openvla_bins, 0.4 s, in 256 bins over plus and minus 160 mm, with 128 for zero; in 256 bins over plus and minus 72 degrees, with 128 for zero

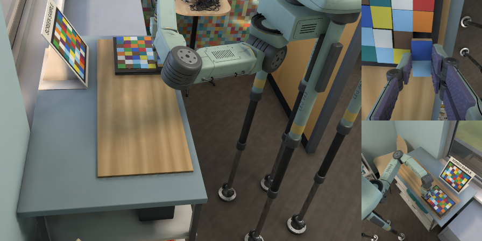R -74 -240 1477, -9 75 66, 97 -7 22, 27. Base. Camera 879, 9 -74 -66

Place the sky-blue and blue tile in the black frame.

128 129 131 128 131 130 36 128 128 128
